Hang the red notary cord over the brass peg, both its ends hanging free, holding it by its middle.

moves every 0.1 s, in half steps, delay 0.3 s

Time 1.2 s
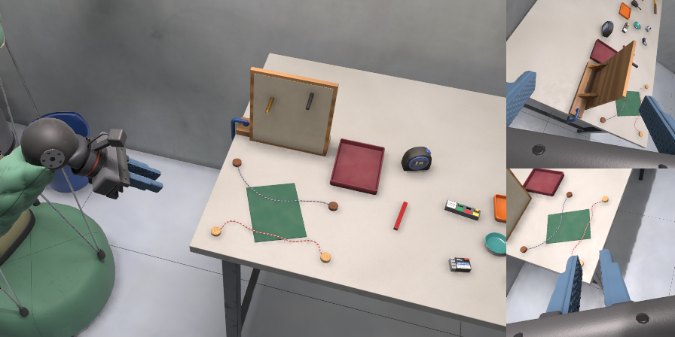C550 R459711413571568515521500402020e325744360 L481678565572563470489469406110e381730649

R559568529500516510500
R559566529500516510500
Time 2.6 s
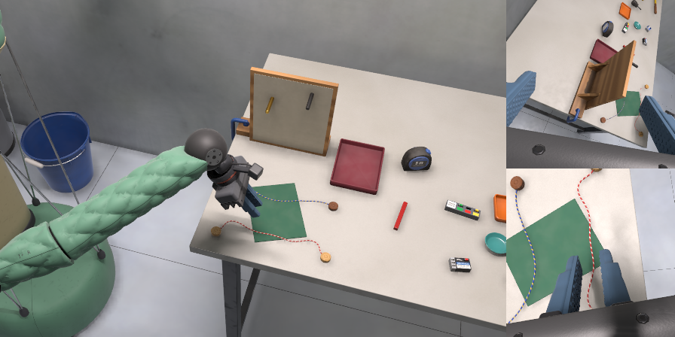C550 R506764434549587490480500402020e371730376 L482679565572563470489469406110e381730649

R496496498
hold
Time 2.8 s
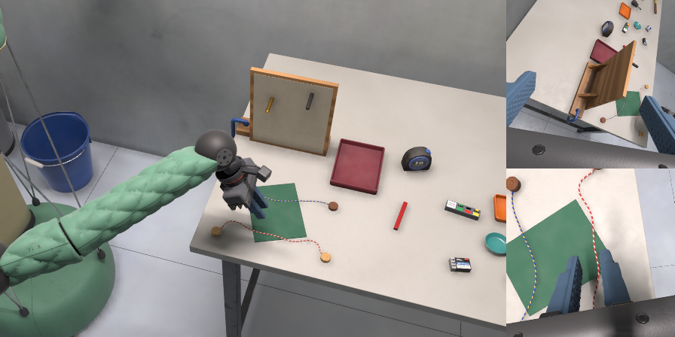C550 R508767435547587490479500402020e373730377 L481679565572563470489469406110e381730649

hold
hold
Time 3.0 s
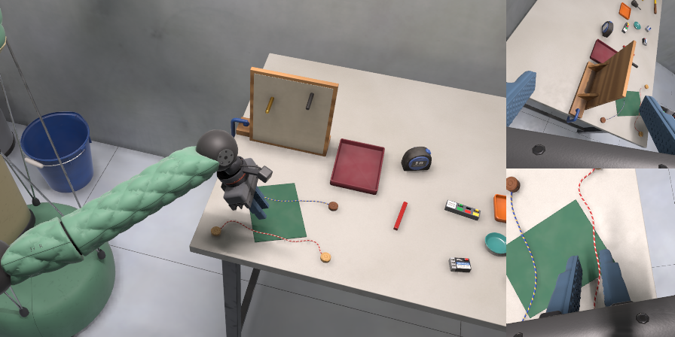C550 R508767435547587489478500402020e373730377 L481678565572562470489469406110e381730649

hold
R496494498
hold
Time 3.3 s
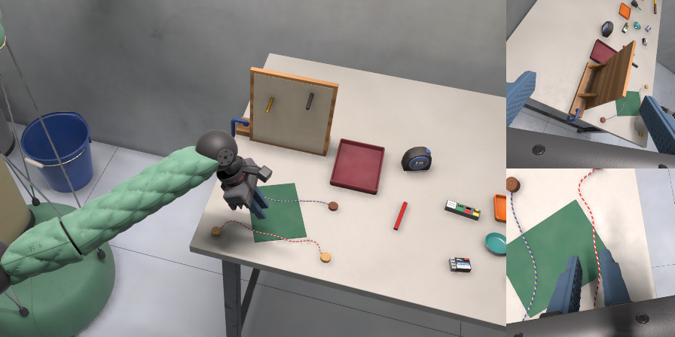C550 R508767435547587489478500402020e373730377 L481678565572563470489469406110e381730649

hold
R498498498 L496496500
R500506498502500506500
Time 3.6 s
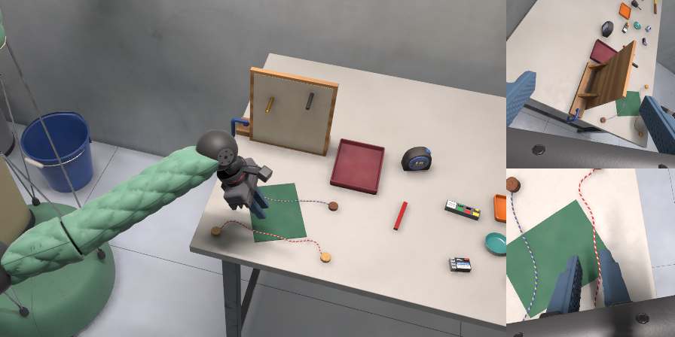C550 R508766435547587489478500402020e373730377 L481678565572563470489469406110e381730649

R502516498503500514500
R506528498505500524500
